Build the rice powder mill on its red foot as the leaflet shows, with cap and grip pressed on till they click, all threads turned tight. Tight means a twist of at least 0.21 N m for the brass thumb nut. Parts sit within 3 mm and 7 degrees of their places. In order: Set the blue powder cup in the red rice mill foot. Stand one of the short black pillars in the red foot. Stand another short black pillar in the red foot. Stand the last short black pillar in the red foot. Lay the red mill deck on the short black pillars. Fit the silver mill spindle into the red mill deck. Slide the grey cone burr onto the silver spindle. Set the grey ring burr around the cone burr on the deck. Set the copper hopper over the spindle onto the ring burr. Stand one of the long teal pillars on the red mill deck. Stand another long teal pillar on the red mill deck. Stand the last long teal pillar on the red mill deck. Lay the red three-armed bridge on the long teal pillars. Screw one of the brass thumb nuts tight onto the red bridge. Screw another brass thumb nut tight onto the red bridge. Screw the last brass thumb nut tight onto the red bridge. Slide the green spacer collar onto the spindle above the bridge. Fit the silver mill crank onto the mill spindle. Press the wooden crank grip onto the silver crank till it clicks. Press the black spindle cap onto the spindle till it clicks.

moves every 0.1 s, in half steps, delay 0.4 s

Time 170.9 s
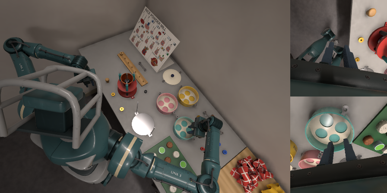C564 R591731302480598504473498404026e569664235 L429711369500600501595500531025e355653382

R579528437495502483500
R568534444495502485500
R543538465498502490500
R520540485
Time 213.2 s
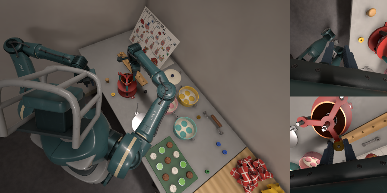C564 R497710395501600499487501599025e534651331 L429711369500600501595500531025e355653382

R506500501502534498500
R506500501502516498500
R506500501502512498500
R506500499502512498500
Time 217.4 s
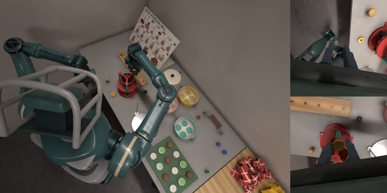C564 R498710395501600500592499461034e535657331 L429711369500600501595500531025e355653382

R500500500500526500500
R502500500500564500500
R502500500500592500500
R502500500500606500500
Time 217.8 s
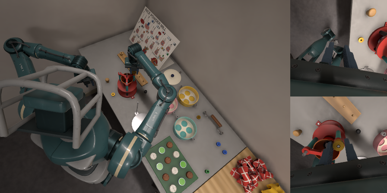C564 R497710395501600500600499498026e535657331 L429711369500600501595500531025e355653382

R502500500500608500500
R500500500500608500500
R500500500502608500500
R500500502502608500500
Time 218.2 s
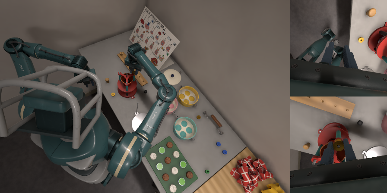C564 R498710395501600500581499442025e535657331 L429711369500600501595500531025e355653382

R500500502502608500500
R500500502502608500500e500488498
R500500502502602500500
R500500502502578500500
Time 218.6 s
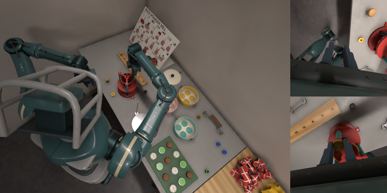C564 R498710395501600499515499401025e535656331 L429711369500600501595500531025e355653382

R500500502502552500500
R500500502502538500500
R500500502502536500500
R502500502502536500500
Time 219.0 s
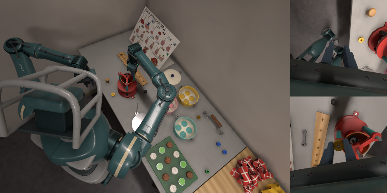C564 R497710395501600499448499415025e535655331 L429711368500600501595500531025e355653382

R502500502502540500500
R502500502502564500500
R502500502502590498500
R502500502502604498500
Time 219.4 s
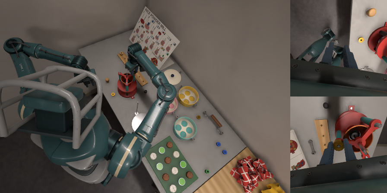C564 R497710395501600499426500433025e535654331 L429711369500600501595500531025e355653382

R502500502504608497500
R502500502504608497500
R502500502502608498500
R502500502502608500500
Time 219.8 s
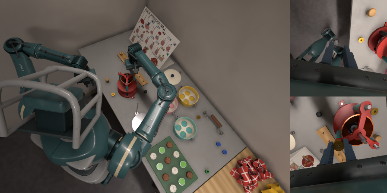C564 R497710395500600499401500485025e535654331 L429711369500600501595500531025e355653382

R502500502502608500500
R502500502502608500500
R500500500500500500500
hold
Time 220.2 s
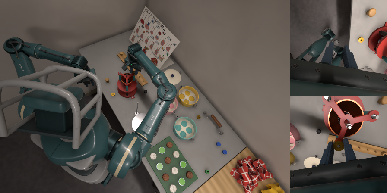C564 R497710395501600500420501561025e535653331 L429711369500600501595500531025e355653382

hold
hold
hold
R500500500500502500490
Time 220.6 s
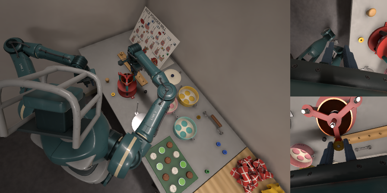C564 R497710395501600500434501575025e535652330 L429711369500600501595500531025e355653382

R500500500500510500500
R500500500500522500500
R500500500500528500500
R500500500500530500500
R500500500500530500500
R500500500500528500500
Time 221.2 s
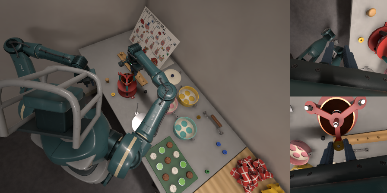C564 R497710395501600500437501578025e535652331 L429711369500600501595500531025e355653382

R500500500500520500500
hold
hold
R500500500500502500510 L498480500
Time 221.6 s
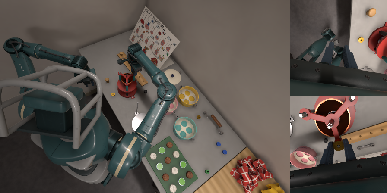C564 R497710395501600500454501589025e535652331 L429711369500600501595500531025e355653382

R500496500 L494456503
R500474500 L482436511
R500448500 L466426518
R496420499500494500500 L455422521
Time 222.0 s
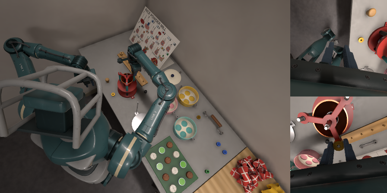C564 R497710395501600500459501591025e535652330 L429711368500600501595500531025e355653382

R491406495500484500512 L449424524
R484418490500466500500 L450428526
R478444487500450500500 L454436526
R473474484500440500500 L465450520
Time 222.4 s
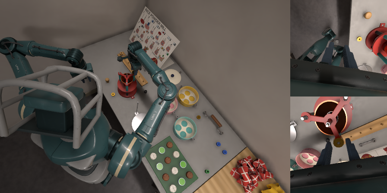C564 R497703395501600500459501591035e534647330 L424697371500600501595500531025e348650377

R471496482500436500500 L476466512
R469510483498432500500 L489484506
R469516483498432500500
R469518483500432500500 L500500502
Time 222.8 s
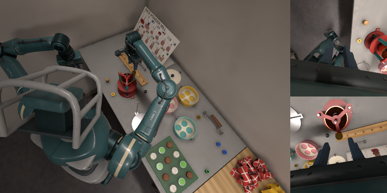C564 R494687393500600500435500576047e532641329 L414682376500600501595500531025e342650372

R471516482500432500500
R469516481500432500500
R469518481500432502500
R469518483500432502500
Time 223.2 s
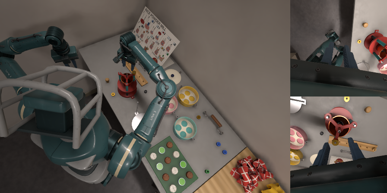C564 R487690389500600500407501536047e532644330 L411679378500600501595500531025e341650371

R471516482500432500500
R469516483500432500500
R469516483500432500500
R471516482498432500500
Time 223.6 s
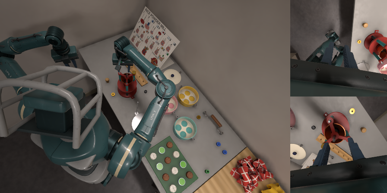C564 R480693385500600500401500486047e531646331 L411679378499600501595500531025e341650371

R471516480498432500500
R469518481500432500500
R469522483500432500500
R471534482500432500500
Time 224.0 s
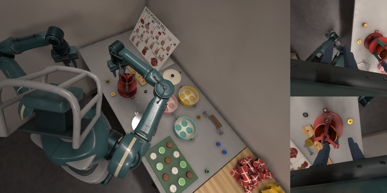C564 R474696382500600500420500439047e529649333 L411679378499600501595500531025e341650371

R471552482500434500500
R473576484500440500500
R478596487500450500500
R487606492500468502500
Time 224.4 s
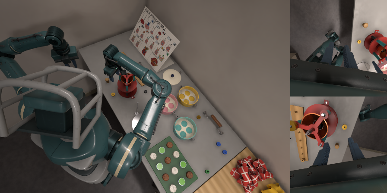C564 R467701378500600500460500408047e527652334 L411679378499600501595500531025e341650371

R493608495500482502500
R497606496500492500500
R498600498
R500580500
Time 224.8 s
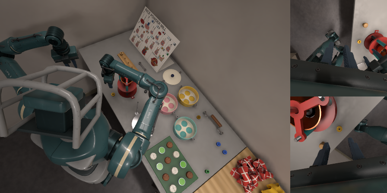C564 R462718375500600500500500400047e525663336 L411679378499600501595500531025e341650371

R502556502
R502528500
R500508500
hold
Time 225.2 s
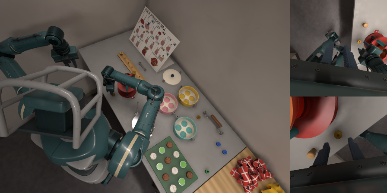C564 R461740374500600500505500400047e524674336 L411679378499600501595500531025e341650371

hold
R500514502
R498530502500502500500
R498534502
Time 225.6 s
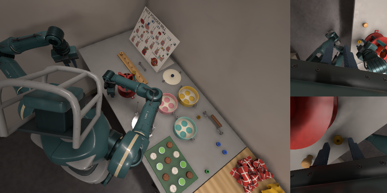C564 R461746374500600500505500400047e523676336 L411679378499600501595500531025e341650371

R498528502
R500516500
hold
R500502500
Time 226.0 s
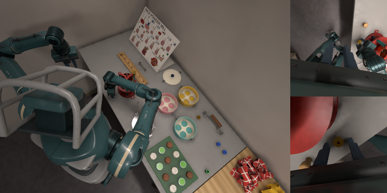C564 R461751374500600500504500400047e522678336 L411679378499600501595500531025e341650371

R500500500500500500460
R500500500500500500460
R500500500500500500460
R500500500500500500462
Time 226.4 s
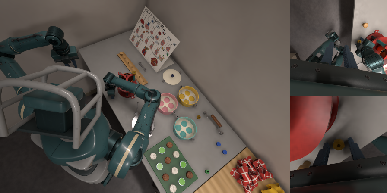C564 R461753374500600500504500400047e522679336 L411679378499600501595500531025e341650371

hold
hold
hold
hold
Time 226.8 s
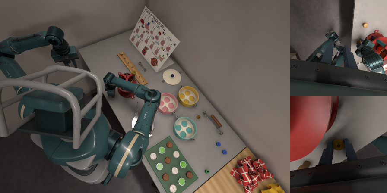C564 R461753374500600500504500400027e522679336 L411679378499600501595500531025e341650371

R500474500
R500446502500498500500
R503420504500492500500
R506402509500484500500
R510394515500474498500
R516396522500462498500
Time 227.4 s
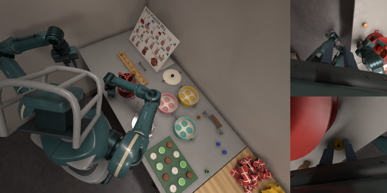C564 R461749375500600500504500400027e523676336 L411679378499600501595500531025e341650371

R519402527498448500500
R522410533498438500500
R522418535500434500500
R522424537500432500500
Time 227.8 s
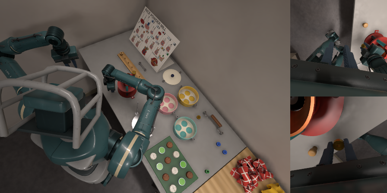C564 R463729377501600500520500402027e525665336 L411679378499600501595500531025e341650371

R522428537500432500500
R522430537500434500500
R522440535500436500500
R521456531500438500500
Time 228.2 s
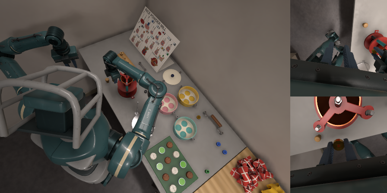C564 R467710384500600499561499420027e524656336 L411679378499600501595500531025e341650371

R516492524500452500500
R511526516502468500500
R506544509502482500500
R503542504500492500500
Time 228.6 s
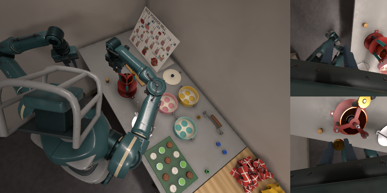C564 R472696391500600499591499458027e521650336 L411679378499600501595500531025e341650371

R500526500
hold
hold
hold
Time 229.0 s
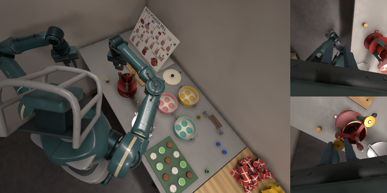C564 R474701394501600499598499478027e521654337 L411679378499600501595500531025e341650371

R500502500
R500506500502500500500
R500512500
R500516500
R500516500
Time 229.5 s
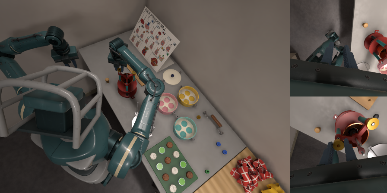C564 R474703394500600499598499478027e521655337 L411679378499600501595500531025e341650371

R500516500
R500516500
R500514500
R500508500
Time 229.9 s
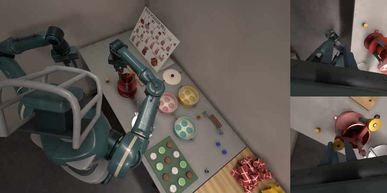C564 R474706394501600500598499478027e522656337 L411679378499600501595500531025e341650371

hold
hold
R500502500500516500500
R500502500500536500500
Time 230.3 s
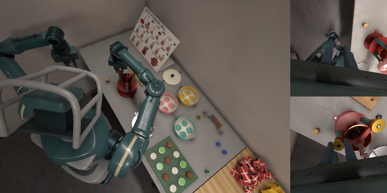C564 R474709394501600500598499478026e522658337 L411679378499600501595500531025e341650371

R500502500500566500500
R500502500500592502500
R500502500500604502500
R500502500500606500500
R500502502500606500500
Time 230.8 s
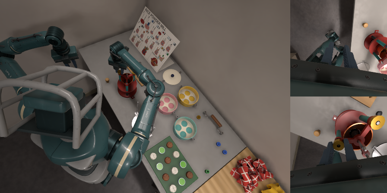C564 R474709394501600500592499461026e522658337 L411679378499600501595500531025e341650371

R500502502500606502500
R500502502500608500500 L500500500
R500502502500608500500
R500502502502606500500
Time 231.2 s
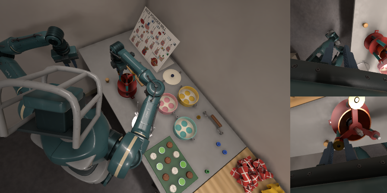C564 R474709394501600500540500408026e522657337 L411679378499600501595500531025e341650371

R500502502502606500500
R500502502502608500500
R500502502502608500500
R500502502500606500500
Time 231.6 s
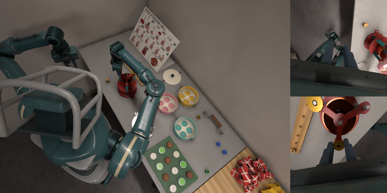C564 R474709394500600499463500407026e522657337 L411679378499600501595500531025e341650371

R500502502500606500500
R500502502502608500500
R502502502502608500500
R502502502500606500500
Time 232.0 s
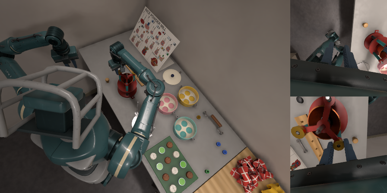C564 R474709394500600500408500460026e522656337 L411679378499600501595500531025e341650371

R500502502500606500500
R500502502500608500500
R500502502502608500500
R500502502502606500500
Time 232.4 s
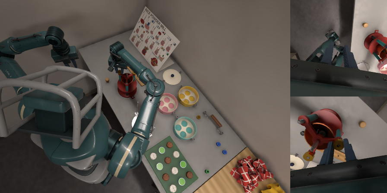C564 R474709394500600500407501537025e522655337 L411679378500600501595500531025e341650371

R500502502500606502500
R500502502502606502500
R500502502502602500500
R500502502500580500500
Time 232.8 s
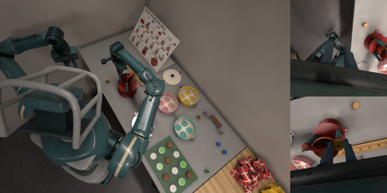C564 R474709394501600500461501592025e521654337 L411679378499600501595500531025e341650371

R500502502500552500500
R500502502502524500500
hold
R500502502500500500500
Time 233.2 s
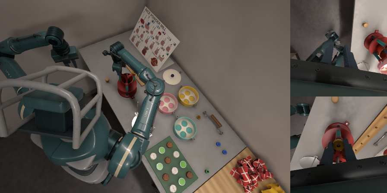C564 R474709394500600500533500594025e521653337 L411679378499600501595500531025e341650371

hold
hold
R500500500500500500500
hold
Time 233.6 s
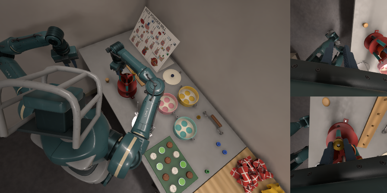C564 R474709394500600500549500587025e521653337 L411679378499600501595500531025e341650371

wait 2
R500502502500484500510
R500502502500464500509
R500502502500434500500
R500500500500408500500
R500500500500396500500
R500500500500396500500
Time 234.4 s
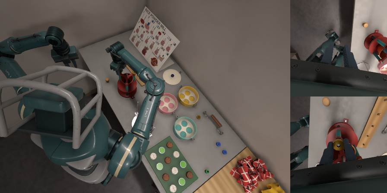C564 R474709394500600500542500591034e521653337 L411679378499600501595500531025e341650371

R500500500500396500500
R500500500500394500500
R500500500500394500500
R500500500500394500500
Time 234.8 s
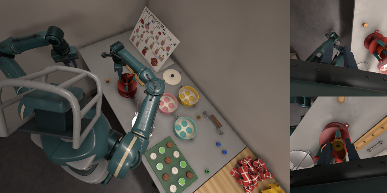C564 R474709394500600500477500597034e522654337 L411679378499600501595500531025e341650371

R500500500500394500500
R500500500502394500500
R500500500502394500500
R500500500500396500500
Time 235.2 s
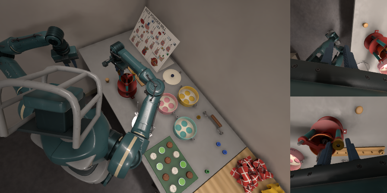C564 R474709394500600500415500553034e522655337 L411679378499600501595500531025e341650371

R498500500500396498500
R498500500500394498500
R500500498500394500500
R502500500500394500500
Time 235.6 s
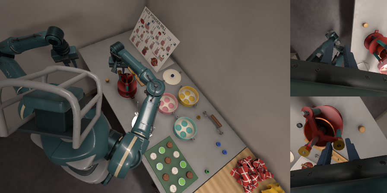C564 R474709394500600500402500478034e522656337 L411679378499600501595500531025e341650371

R502500500500394500500
R500500500500394500500
R500500500500396500500
R500500500500396498500
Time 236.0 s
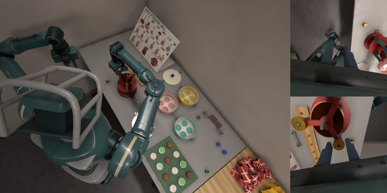C564 R474709394500600500446500416034e522657337 L411679378499600501595500531025e341650371

R500500500500394498500
R498500500500394500500
R500500500500394500500
R500500500500394500500
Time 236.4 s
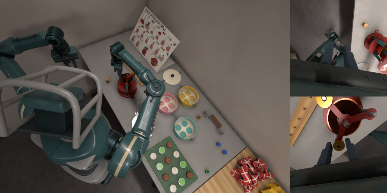C564 R474709394500600500520500402034e522657337 L411679378499600501595500531025e341650371

R500500500500394498500
R500500500500400498500
R500500500500422500500
R500500500500452500483
